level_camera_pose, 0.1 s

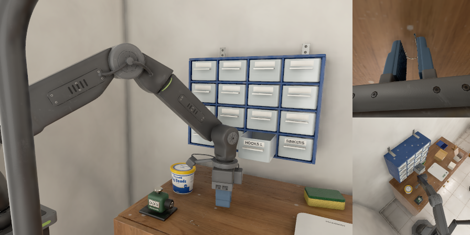R 133 347 659, 1 100 1, 31 -1 95, 19. Camera 379, 0 17 99, 100 0 0
R533587415501600501531499595019

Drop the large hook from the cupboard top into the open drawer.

R533579414503600504521495598014
